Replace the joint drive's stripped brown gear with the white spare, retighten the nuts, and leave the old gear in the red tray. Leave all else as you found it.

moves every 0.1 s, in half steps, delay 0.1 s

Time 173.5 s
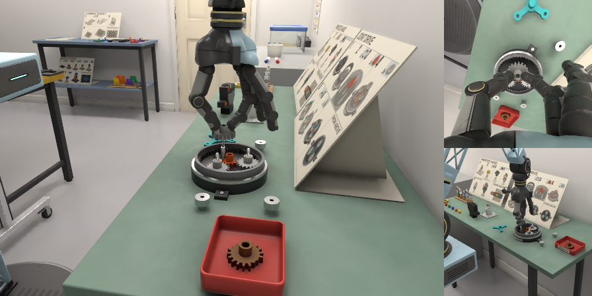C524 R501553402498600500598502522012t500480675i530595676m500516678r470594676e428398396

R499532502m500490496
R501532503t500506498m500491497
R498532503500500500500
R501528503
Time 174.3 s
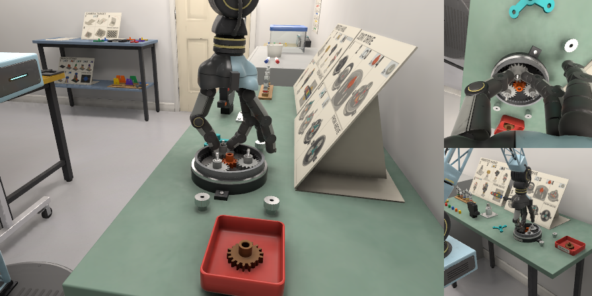C524 R501563402496600500598504518012t500480676i530595676m500516678r470594676e435403397

Rt500505498m500493497
R501504503
Rt500507498m500491497
Rt500509497m500488496r500501500
Rt500511496m500485494
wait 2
Rt500505498m500493497
R501502503t500499500m500500501
Rm500501500
Rt500499500
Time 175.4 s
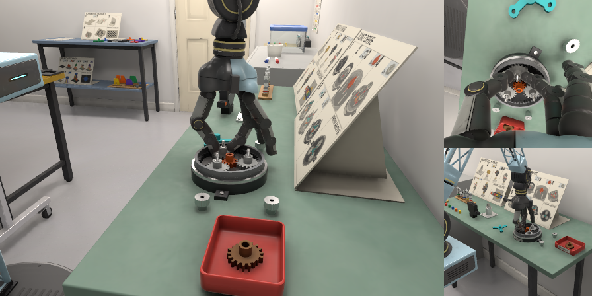C524 R501564402496600500598504518015t500479676i530595676m500517678r470595676e435404397

Rt500499500m500501500
Rt500499500m500501500
Rt500495500i500502499m500505500r500502499
Rt500494500i500515492m500506500r500515492
Rt500496500i500520488r500519489
R499500502i500520487r500519488
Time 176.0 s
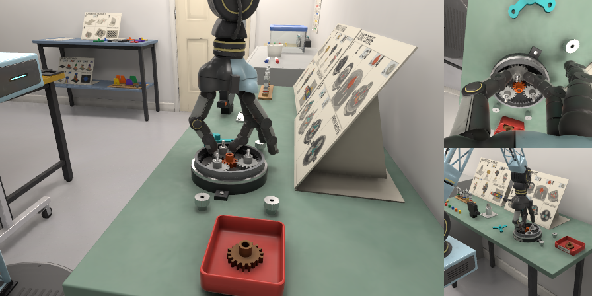C524 R501564402496600500598504518025t500474676i530606670m500522678r470607670e435404397

R499492502i500516489r500516489
R501480503i500511492m500501500r500512491
R501462503500498500500i500507494
R501450505500492500500i500503497r500503497
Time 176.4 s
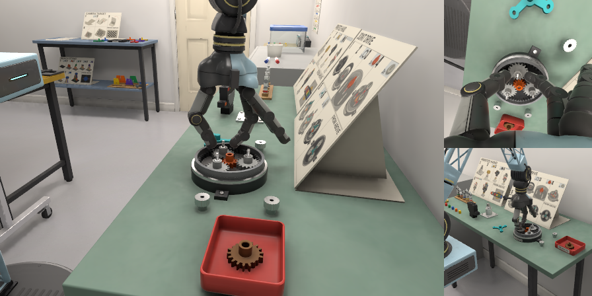C524 R501559402496600500598503519027t500473676i530623658m500524678r470623658e432401396

R498456515499470502500r500501499
R498474527499448502500i500505496r500501499
R499492534500436500500i500505496r500504497
R497500540501430498500r500503497
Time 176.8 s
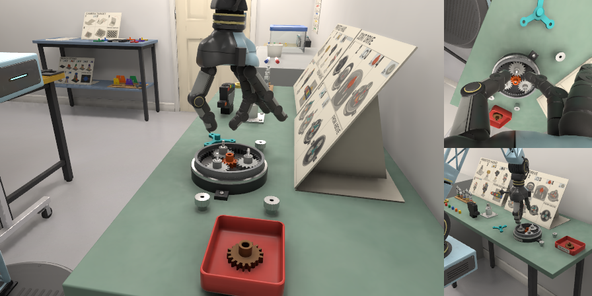C524 R501552406497600499587504549027t500473676i530624658m500524678r470623658e428398395

R493506547501430498500i500501499
R495510553501432498500
R496512554504434498500
R496512554505434499500
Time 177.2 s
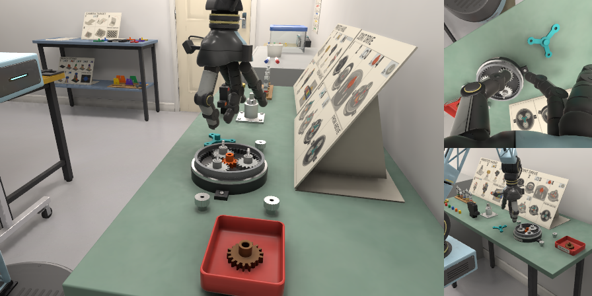C524 R500553416499600499551502586027t500473676i530623658m500524678r470625657e429399394

R494512554505434499500
R494510557504434498500
R495510555503434499500
R495510553504436500500
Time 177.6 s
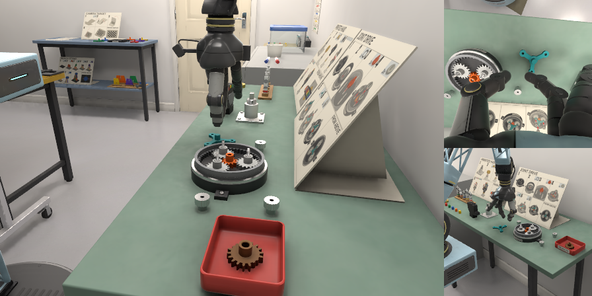C524 R498555428500600501504499600027t500473676i530623658m500524678r470625656e432402393

R496510546504444500500
R496508539504454500500
R497506528503468499500
R499506518502482501500
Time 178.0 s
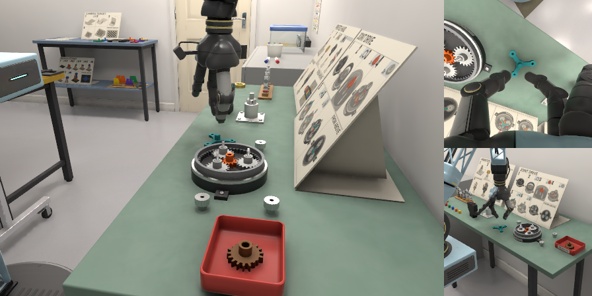C524 R497556436499600503469497595027t500473676i530623658m500524678r470625656e436404391

R499504509502492501500
hold
R501504503500500500500
hold
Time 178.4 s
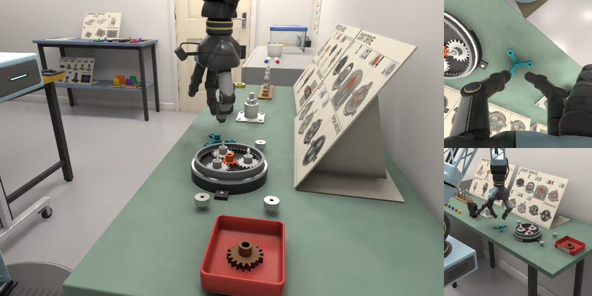C524 R497556437498600503466496594027t500473676i530623658m500524678r470625656e436405390

hold
hold
R501510503t500502500m500499500
R501522503500498500500t500503499i500501499m500496499r500499501
R499540502t500510497i500498501m500485495r500494505
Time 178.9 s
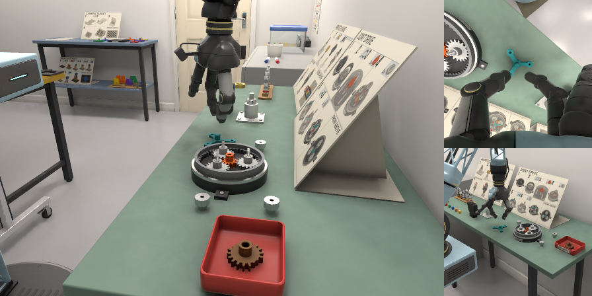C524 R497558437499600503466496594026t500474676i530623658m500524678r470625656e437406391

R499552502500496500500t500502499i500501499m500497499r500499501
R499552502t500499501i500504496m500503502r500501499
R501542503i500505496m500508503
R499530502i500505496
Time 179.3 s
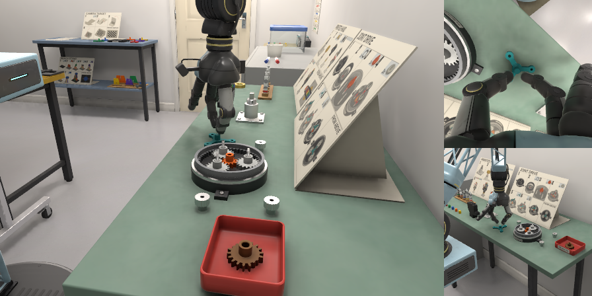C524 R497567437498600503464496593019t500477675i530621660m500520677r470624658e443411392

R501520503
Ri500501499
Ri500501499
hold
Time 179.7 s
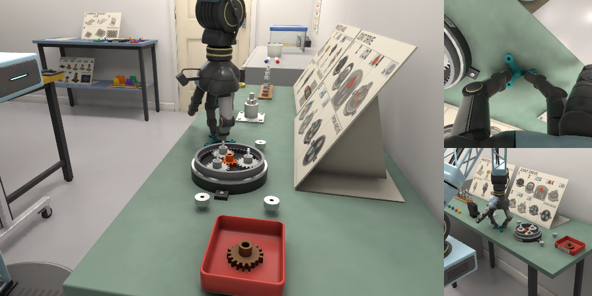C524 R497570437498600503464496593023t500476676i530623658m500523678r470625657e444412393

Ri500502498
Rt500502500m500498500
Rt500505500m500495500
Ri500502498
Rt500505500m500495500
Rt500504499i500502498m500494498r500499501
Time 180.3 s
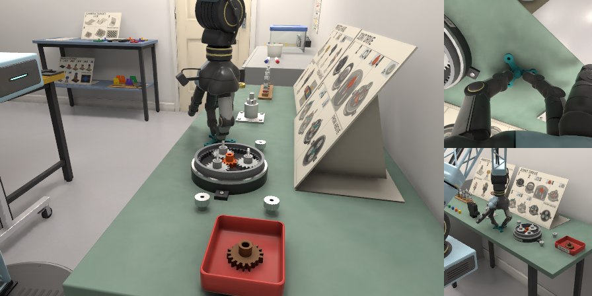C524 R497570437499600503464496593016t500480676i530622659m500519678r470625657e444412393

Rt500516494i500499500m500476490r500495505
Rt500501500i500503497m500500501r500501500
Rt500509497i500501499m500488496r500497502
Rt500517492i500499500m500476488r500496503
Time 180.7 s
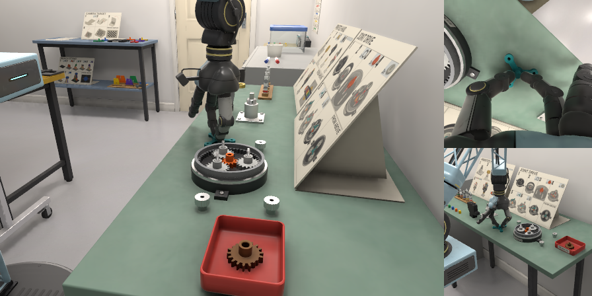C524 R497570437499600503464496593010t500482676i530620661m500515678r470623659e444412393

Rt500520491i500495504m500471485r500492507
Rt500516493i500493505m500476488r500493505
R500494500t500515494i500495504m500478490r500495504
R500480500t500514494i500497502m500479490r500495503
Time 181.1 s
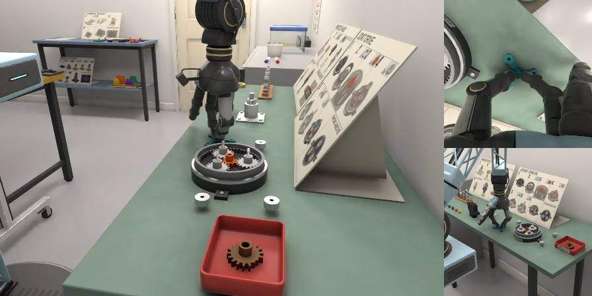C524 R497570437498600503464496593007t500483675i530609670m500514677r470612667e444412392

R501460494t500514495m500479491r500493504
R504446486t500513495i500500499m500480491r500495503
R508438463i500501499r500493504
R510438443t500512495m500482492r500493504
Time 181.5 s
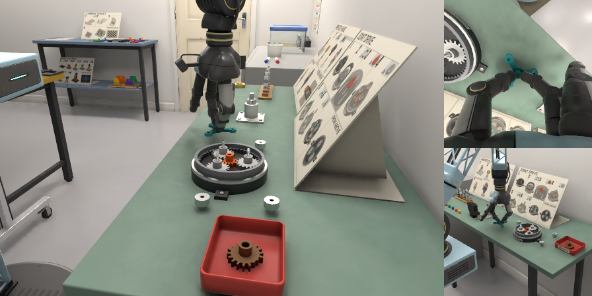C524 R498559433499600503464497593008t500483675i530604673m500514677r470606671e437406388

R511444425t500511496m500483493
R514454418t500510496m500484494r500496502
R517478408500502500500m500485494r500497501
R517500403500504500500t500509496m500486494
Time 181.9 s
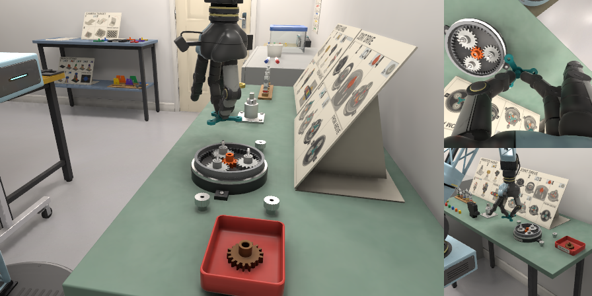C524 R501549415499600504464496593008t500483675i530603673m500515678r470599675e429400378

R516512410499504502500t500508497m500487495r500497501
R513512422m500488495r500496501
R510510439498502499500t500507497r500497501
R507510453498502499500m500489496
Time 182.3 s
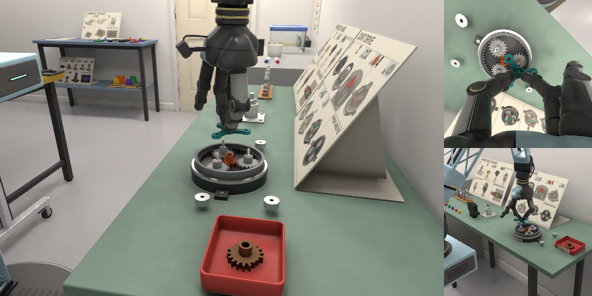C524 R503550398499600504466496594008t500483675i530603673m500515678r470594676e428402369

R504508470
R504506481
R502502492
hold
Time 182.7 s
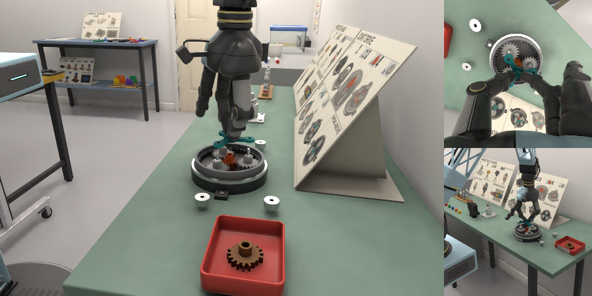C524 R504551393499600503466496594008t500483675i530603673m500515678r470595676e428402367

hold
hold
hold
R500510500503504502500
R500518500508506502500
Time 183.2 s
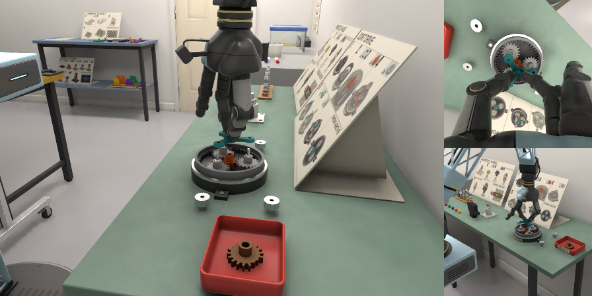C524 R504552393498600504467496594008t500483675i530603673m500515678r470595676e428402367

R501522498508504502500
R500520500503502502500
R500520504
R501520503
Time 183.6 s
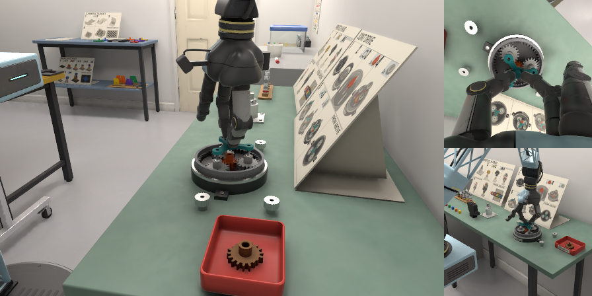C524 R504556392497600507469492595008t500483675i530603673m500515678r470595676e430405364

R499516502
R499514502
hold
hold
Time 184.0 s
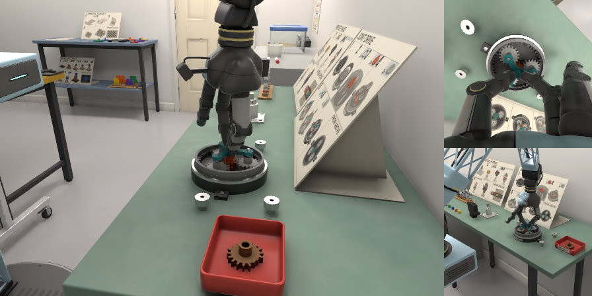C524 R504558392497600508469492595008t500483675i530603673m500515678r470595676e432406364

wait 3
Rt500503499i500503499m500494498
R501502503500498500500t500499500i500501500m500499500
Rm500501500
hold
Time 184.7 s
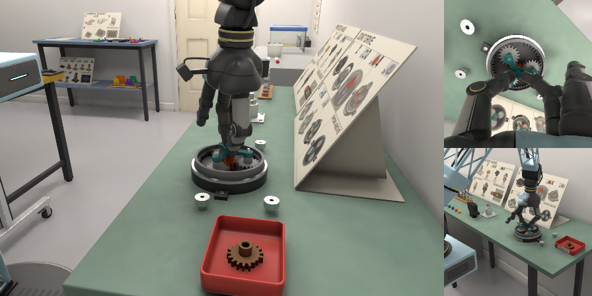C524 R504558392497600508469492595010t500482676i530604673m500515678r470595676e432406364

Rt500499500m500501500
Ri500502499m500501500r500502499
Rt500495500i500503498m500505500r500504498
Rt500496500
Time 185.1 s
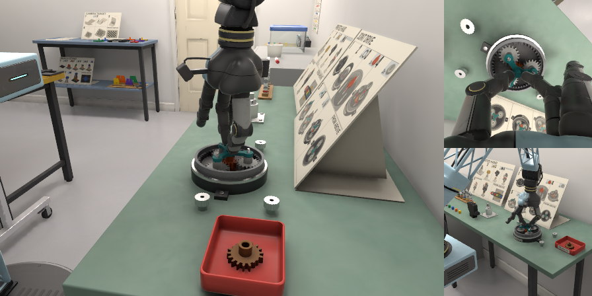C524 R504558392497600508469492595013t500481676i530603673m500517678r470595676e432406364

Ri500511493r500513493
R502500501t500499500i500515489m500501500r500520489
R502490501t500496500i500515489m500503500r500520488
R501480503t500493500i500511491m500506500r500515489
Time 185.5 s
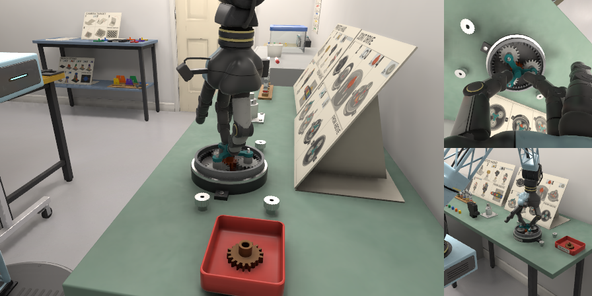C524 R504557392497600508469492595020t500477676i530615665m500521678r470612667e431406364

R505468512500502500500t500492500i500507494m500508500r500508493
R512462523m500506500
R528476544500498500500r500503497
R541496564497494501500i500501499
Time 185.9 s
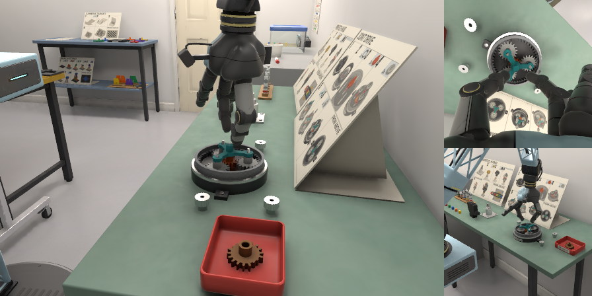C524 R505550395498600508469492595035t500470676i530623658m500529678r470619662e429404366

R551518579496480500500i500501499
R551530583495466497500r500507494
R546534576493462496500
R542532566494464494500r500508493
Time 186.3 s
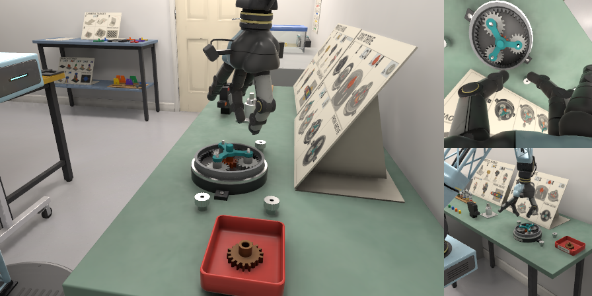C524 R516554411497600504453495588037t500469676i530624657m500529678r470620661e441412374

R533526554494470494500r500503497
R525522540496476495500
R516516528498484496500
R509510519499490497500
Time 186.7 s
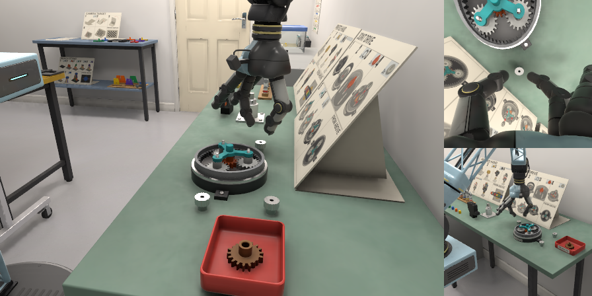C524 R522558421499600500436499577037t500469676i530625657m500529678r470624657e448417379

hold
R502504504
hold
hold
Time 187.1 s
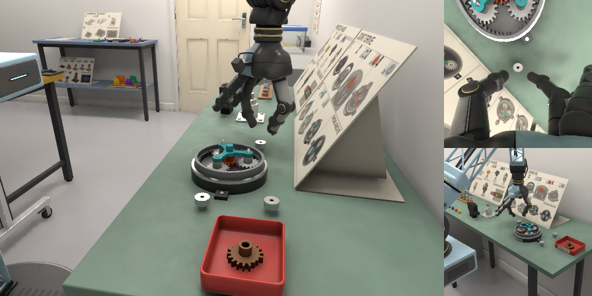C524 R523559422500600500434500575037t500469676i530625657m500529678r470625657e448418380

hold
R499508502
R499518502
R499532502
R502542501
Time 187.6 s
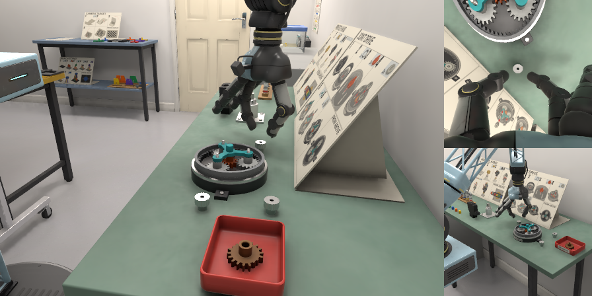C524 R523562422500600500434500575037t500469676i530625657m500529678r470625657e450419380

R501542503
R499536502
R499524502
R499514502
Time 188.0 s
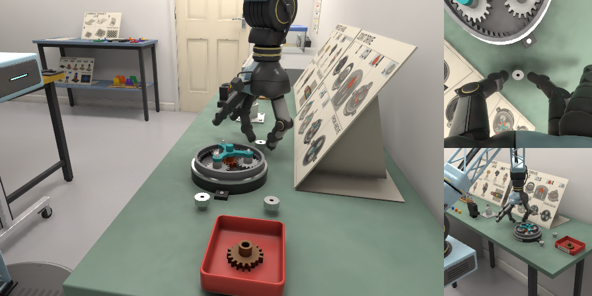C524 R523569422500600500434500575037t500469676i530625657m500529678r470625657e453423380

R501508503
hold
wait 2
Rt500503500m500496500
Rt500505500m500494500
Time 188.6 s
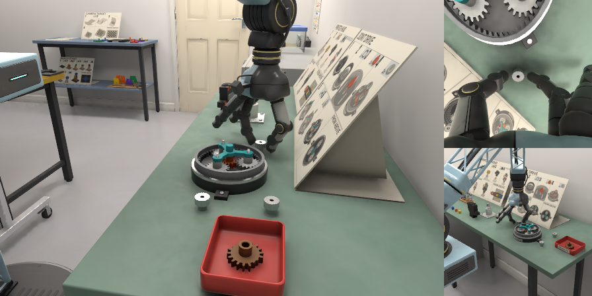C524 R523570422500600500434500575036t500469676i530625657m500529678r470625657e453423381

hold
Rt500505500m500494500
Rt500505500m500495500
Rt500501500m500498499
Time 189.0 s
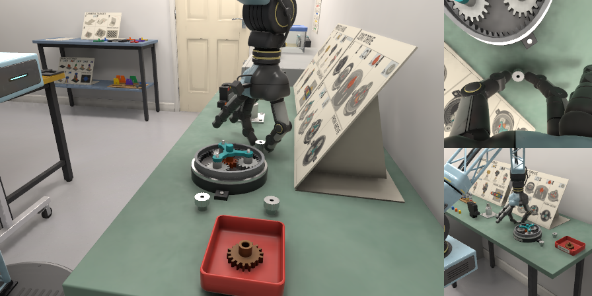C524 R523570422500600500434500575024t500475676i530625657m500522679r470625657e453423381

Rt500509497i500497503m500484494r500497503
Rt500520491i500493506m500468484r500493506
R499498502t500528487i500493506m500459477
R499488502i500492506m500461479r500492506
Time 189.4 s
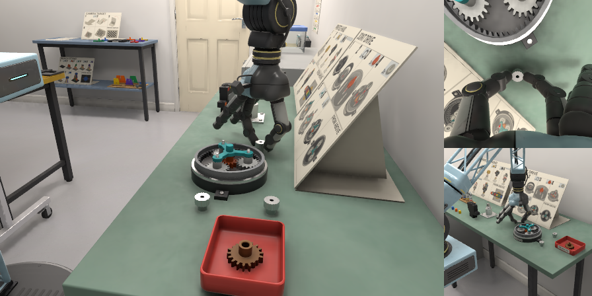C524 R523570422500600500434500575019t500477675i530621661m500519677r470621660e453423381

R499474497500498500500t500528488i500492506m500459478r500492506
R498460492500496500500t500528487i500492506m500458476r500492506
R494454475500492500500i500492505r500492505
R485456454500486500500i500492505m500458477r500492505
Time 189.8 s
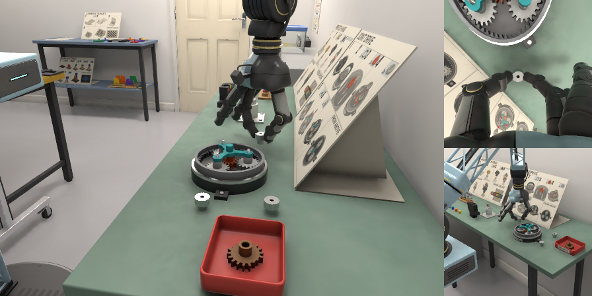C524 R522562420500600500431500573018t500478675i530610668m500519677r470610668e449418378

R478456434500480500500t500527488i500492505m500459477r500492505
R476454423499476502500i500492505r500492505
R475452425499476502500t500526488m500459478r500492504
R477456429500478500500
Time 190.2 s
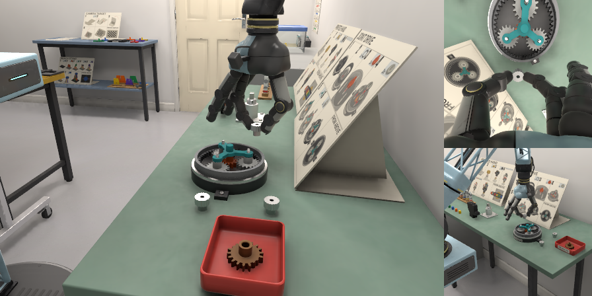C524 R518553406500600500422500562018t500478675i530602673m500519677r470602673e441413370

R479468437500478500500
R483482446499478502500m500460478r500496501
R487504462499482502500
R494522478499488502500
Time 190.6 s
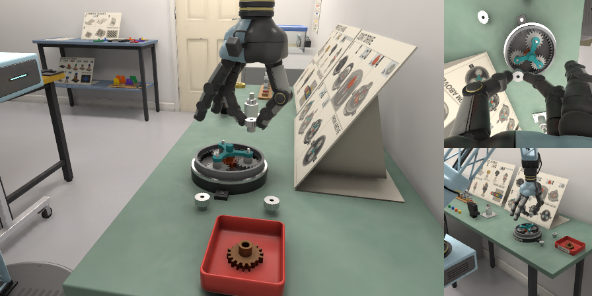C524 R513547392501600500412500547018t500478675i530600675m500519677r470595676e431407359

R498530492499494502500
R501526498
R499516502
hold
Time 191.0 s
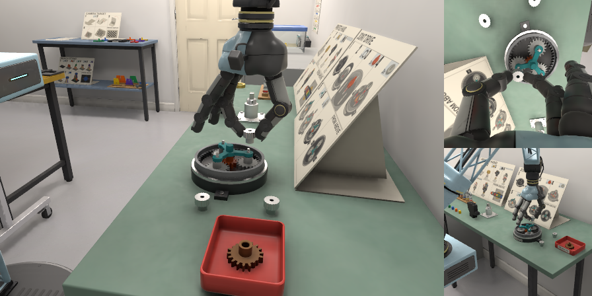C524 R513552391500600500411500545018t500478675i530600675m500519677r470594676e433410358

hold
hold
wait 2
R501508503502500501500
R499514502501500503500
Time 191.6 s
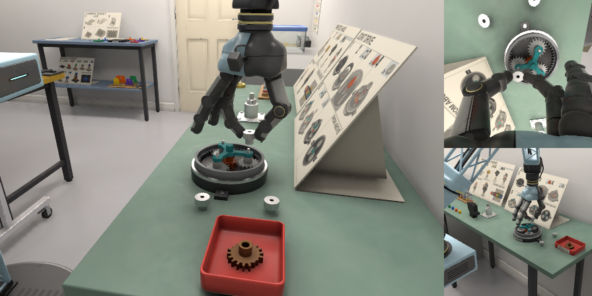C524 R513552391500600500411500545018t500478675i530600675m500519677r470594676e433410358

R499518502501500503500
R501516503501500503500
R501514503
R502512501
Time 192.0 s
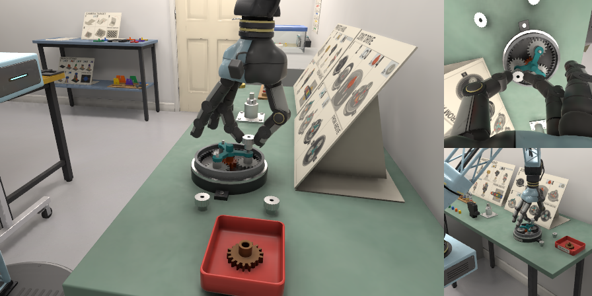C524 R513556391498600501411498545018t500478675i530600675m500519677r470594676e436412357

hold
R499502502500502500500
R499502502500504500500
R500502500498512499500
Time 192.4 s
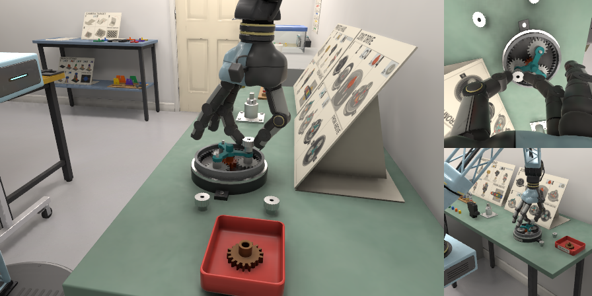C524 R513556391498600501411498546018t500478675i530600675m500519677r470594676e436412357

R500502500498538499500
R502502501500566500500
R502502501500580500500
R500502500499584502500
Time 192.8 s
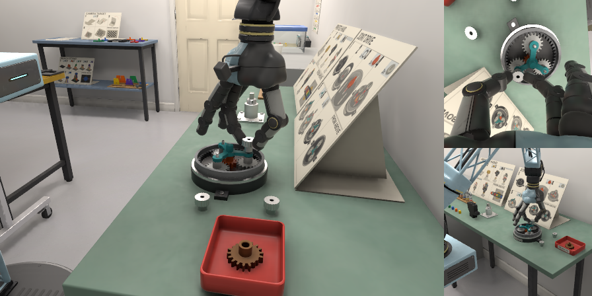C524 R513556391498600501437498578018t500478674i530600675m500520677r470594676e436410363

R500502500499582502500
R500504500500582500500
R500502500500582500500
R499502502499582502500
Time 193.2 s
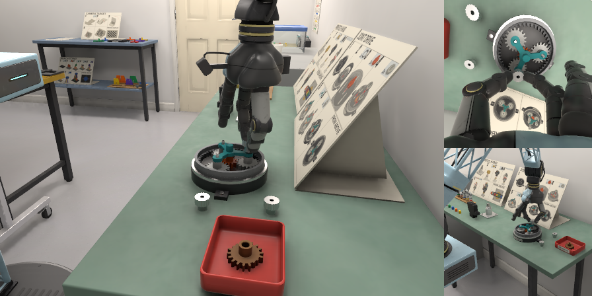C524 R513556391499600502486498599018t500478674i530600675m500520677r470594676e435407369

R499504502499582502500
R499504502498582499500
R499504502498582499500
R501504503499582502500
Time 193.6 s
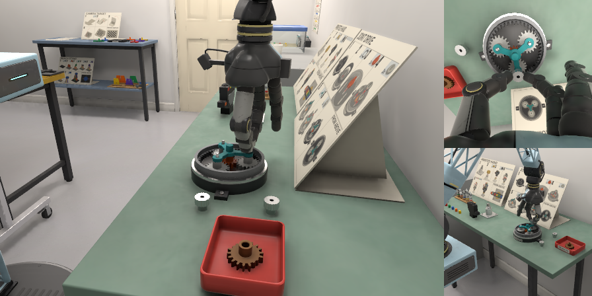C524 R513556391501600502553497585018t500478674i530600675m500520677r470594676e434404379

R501504503499580502500
R501504503499580502500
R500504504500582500500
R500504504500582500500
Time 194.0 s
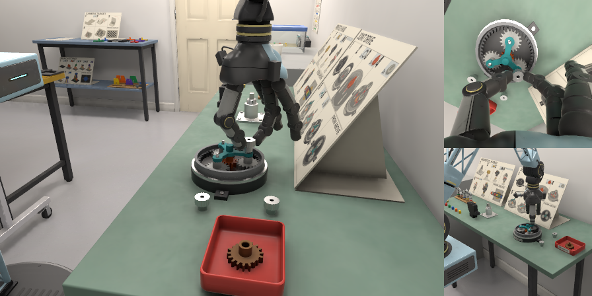C524 R513556391502600502592498540018t500478674i530600675m500519677r470594676e434403388

R500504504497582501500
R500504504497582501500
R500504504500582500500
R500504504500582500500
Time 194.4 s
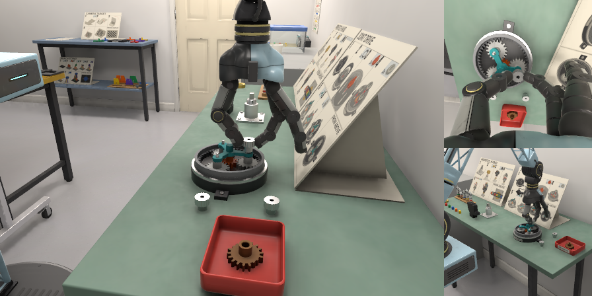C524 R513556391503600501598498480018t500478674i530600675m500520677r470594676e434403397

R500504504499580502500
R500504504497580501500
R500504504497582501500
R500504504499582502500
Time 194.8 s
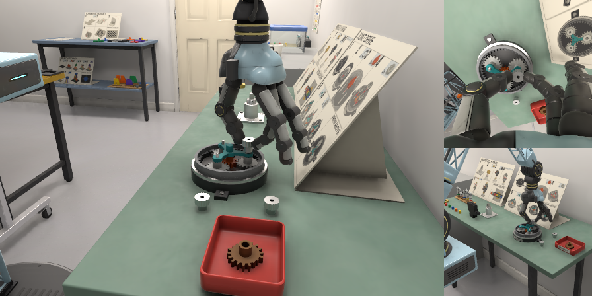C524 R513556391502600499569498427018t500478674i530600675m500520677r470594676e434403406

R500504504500582500500e502504513
R500504504498582499500
R500504504497582501500
R501504505499582502500
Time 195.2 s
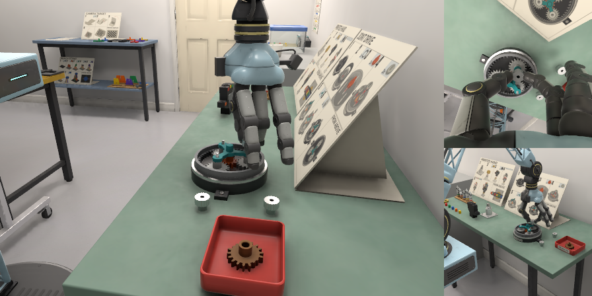C524 R513556391501600498514498401018t500478674i530600675m500520677r470594676e434405414

R501504505500580500500
R500504504500580500500
R500504504499582502500
R501504503499582502500
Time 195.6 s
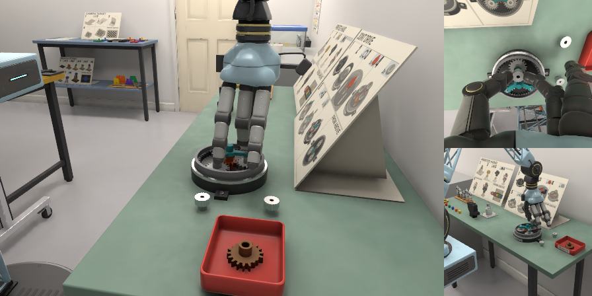C524 R513556391500600498455498410018t500478674i530600675m500520677r470594676e435407423

R501504503498582499500
R501504503498582499500
R500504504499582502500
R501504503499576502500
